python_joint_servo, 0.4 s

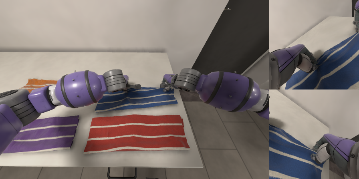R joints 83 51 -77 111 30 -65 69, 533 -169 816, 2 2 -100, 100 0 2, 1, tips 17 43 121, 21 58 125, 4 59 124, -13 56 121. L joints 84 32 -79 108 25 -79 76, 525 50 817, 1 -2 -100, -100 0 -1, 0, tips 15 -42 123, 21 -55 126, 4 -55 125, -13 -51 122. Torso joints 407. Base. Head 0 52. Camera 169 0 1280, 62 0 -79, 0 -100 0
right.servo_j([1.457, 0.895, -1.346, 1.936, 0.525, -1.137, 1.197])
right.gripper.move(0.001)
right.move_thumb(0.017, 0.043, 0.121)
right.move_index(0.021, 0.058, 0.125)
right.move_middle(0.004, 0.059, 0.124)
right.move_ring(-0.013, 0.056, 0.121)
left.servo_j([1.472, 0.565, -1.373, 1.879, 0.433, -1.382, 1.321])
left.gripper.move(0.000)
left.move_thumb(0.015, -0.042, 0.123)
left.move_index(0.021, -0.055, 0.126)
left.move_middle(0.004, -0.055, 0.125)
left.move_ring(-0.013, -0.051, 0.122)
torso.move(0.407)
base.move(0.000, 0.000, 0.000)
head.move(0.000, 0.907)

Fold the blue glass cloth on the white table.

right.servo_j([1.454, 0.896, -1.348, 1.934, 0.524, -1.135, 1.196])
right.gripper.move(0.000)
right.move_thumb(0.017, 0.051, 0.118)
right.move_index(0.020, 0.050, 0.122)
right.move_middle(0.004, 0.056, 0.123)
right.move_ring(-0.013, 0.055, 0.121)
left.servo_j([1.507, 0.560, -1.381, 1.895, 0.460, -1.408, 1.332])
left.gripper.move(0.015)
left.move_thumb(0.015, -0.032, 0.124)
left.move_index(0.021, -0.061, 0.126)
left.move_middle(0.004, -0.061, 0.126)
left.move_ring(-0.013, -0.060, 0.122)
head.move(0.000, 0.909)
